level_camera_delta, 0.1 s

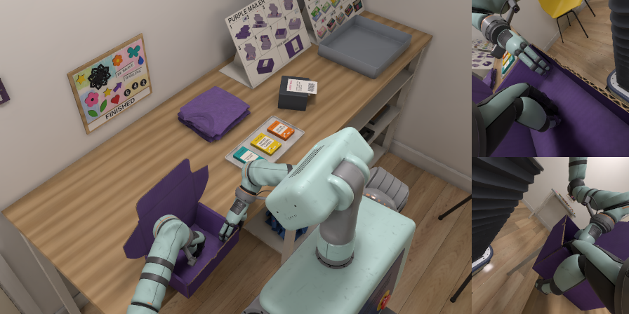R -4 1151 765, -8 99 -9, -65 -12 -75, 46, tips 13 17 104, 18 76 105, 4 76 105. L -119 1156 691, -15 98 -12, -58 -18 -79, 7, tips 13 -30 104, 18 -50 106, 4 -49 105. Base. Camera 1974, 0 73 68, 100 0 0

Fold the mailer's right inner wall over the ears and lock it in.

R501501502502500498498t500501500i500500500m499500500 L498507498499500501503t500500500i500494501m500500500 B500500500
